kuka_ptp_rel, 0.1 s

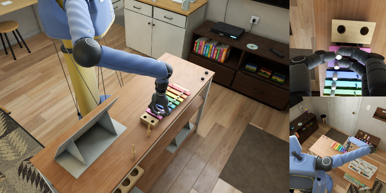R joints 85 67 -115 104 -62 -9 -28, 625 -523 61, -1 -1 -100, -89 45 0, 5, tips 0 -16 159, 15 11 160, -15 11 160. Torso joints 861. Base. Camera 700 -1465 1131, -13 71 -70, 98 18 1

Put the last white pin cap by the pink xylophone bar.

PTP_REL {A1 -0.30, A2 -0.13, A3 -0.01, A4 -0.23, A5 0.28, A6 -0.07, A7 -0.11}
GRIP(0.9)
